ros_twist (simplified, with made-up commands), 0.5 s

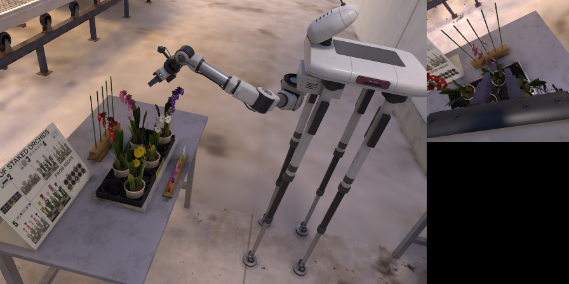R 877 261 406, 64 -15 -76, -23 -97 0, 26. Base. Camera 444 1506 1107, 8 -79 -61, -97 -20 13

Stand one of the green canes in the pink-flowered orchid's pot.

twist: {linear: {x: 0.000, y: 0.000, z: 0.000}, angular: {x: 0.00, y: 0.00, z: 0.00}}
gripper: {position: 0.026}
cmd_vel: {linear: {x: 0.166, y: 0.045}, angular: {z: 0.004}}
